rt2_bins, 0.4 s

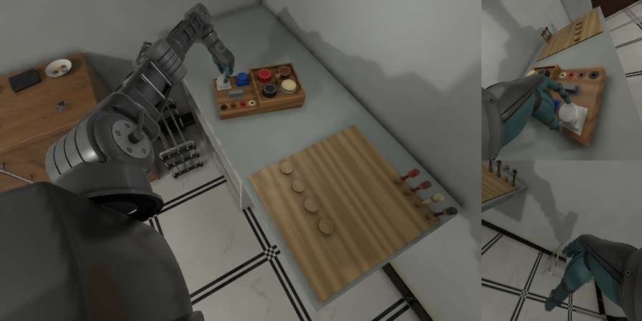R 368 -464 928, 0 0 -100, 100 0 0, 96, tips 15 -12 123, 21 106 124, 4 106 125, -13 107 122. L 334 763 844, 0 0 -100, -65 76 0, 16, tips -6 -23 125, 33 -64 125, 7 -44 69, -10 -42 62. Base. Head 72 64. Camera 179 59 1500, 14 42 -90, 95 -31 0

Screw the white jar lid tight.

0 128 128 128 128 128 128 0 128 128 128 128 128 128 128 128 128 128 128 128 128 128 128 128 128 128 182 143 127 128 114 128 128 128 128 128 128 128 128 128 128 128 128 128
